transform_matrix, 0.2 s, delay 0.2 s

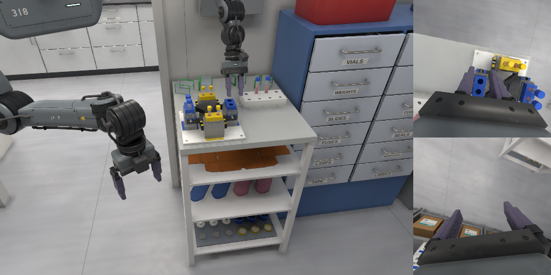R 463 14 132, 0 0 -100, 0 100 0, 94. L 292 512 174, 30 -16 -94, -49 -87 0, 36. Base. Camera 1000 -174 679, -64 49 -59, 62 79 -1
right matrix: -1.000 0.000 0.000 0.463 0.000 1.000 0.000 0.014 0.000 0.000 -1.000 0.132; gripper: 0.094
left matrix: 0.819 -0.489 0.302 0.292 -0.461 -0.872 -0.164 0.512 0.343 -0.005 -0.939 0.174; gripper: 0.036
base: 0.000 0.000 0.000

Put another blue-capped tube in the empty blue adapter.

right matrix: -1.000 -0.001 0.000 0.463 -0.001 1.000 0.000 0.014 0.000 0.000 -1.000 0.132
left matrix: 0.851 -0.489 0.193 0.278 -0.477 -0.872 -0.109 0.625 0.222 0.000 -0.975 0.173
